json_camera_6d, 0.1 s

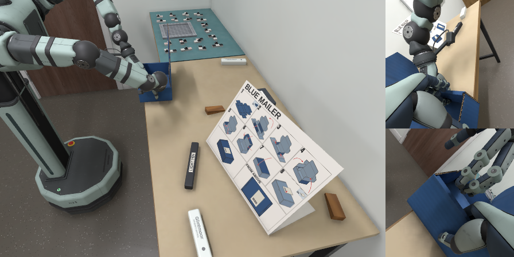R -179 -157 1137, -3 64 77, -24 -75 61, 3, tips 12 33 103, 15 49 105, 3 49 102, -11 47 100. L -268 -226 1097, -8 78 63, -82 -41 40, 81, tips 13 11 103, 17 -89 104, 3 -90 105, -10 -90 102. Base. Camera 1511, 1 -70 -71
{"right": {"position": [-0.179, -0.157, 1.137], "rotation": [-0.971, 0.161, -0.177, -0.237, -0.754, 0.613], "gripper": 0.003, "thumb": [0.012, 0.033, 0.103], "index": [0.015, 0.049, 0.105], "middle": [0.003, 0.049, 0.102], "ring": [-0.011, 0.047, 0.100]}, "left": {"position": [-0.268, -0.226, 1.097], "rotation": [-0.562, 0.483, -0.671, -0.823, -0.407, 0.397], "gripper": 0.081, "thumb": [0.013, 0.011, 0.103], "index": [0.017, -0.089, 0.104], "middle": [0.003, -0.090, 0.105], "ring": [-0.010, -0.090, 0.102]}, "base": [0.000, 0.000, 0.000]}

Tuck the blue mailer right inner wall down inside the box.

{"right": {"position": [-0.178, -0.156, 1.137], "rotation": [-0.971, 0.162, -0.176, -0.236, -0.754, 0.613], "gripper": 0.000, "thumb": [0.014, 0.063, 0.087], "index": [0.016, 0.034, 0.099], "middle": [0.004, 0.041, 0.099], "ring": [-0.010, 0.043, 0.098]}, "left": {"position": [-0.268, -0.217, 1.107], "rotation": [-0.562, 0.483, -0.671, -0.823, -0.407, 0.397], "gripper": 0.081, "thumb": [0.013, 0.010, 0.104], "index": [0.017, -0.088, 0.105], "middle": [0.003, -0.090, 0.106], "ring": [-0.010, -0.090, 0.102]}, "base": [0.000, 0.000, 0.000]}
